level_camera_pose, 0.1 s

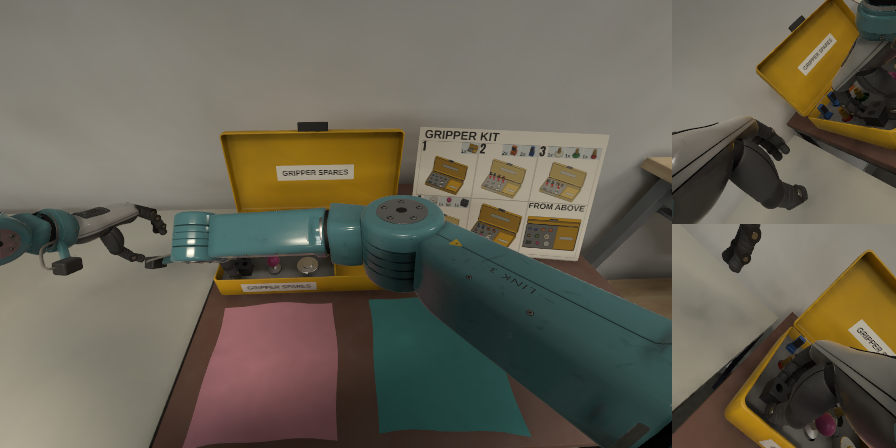R -217 450 372, -1 100 3, -4 -3 100, 32, tips 15 23 124, 21 70 126, 4 70 125. L -387 380 374, 7 96 26, -26 27 -93, 50, tips 15 -14 125, 21 -79 126, 4 -80 126. Base. Head -14 41. Camera 497, 0 66 75, 100 0 0
R446613343499600503496497600032t500500500i500500500m500500500 L403595344507596526474527407050t500500500i500500500m500500500 B500500500 E500500

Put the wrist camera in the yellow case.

R446610343499600503496497600032t499500500 Lt499500500 E499500
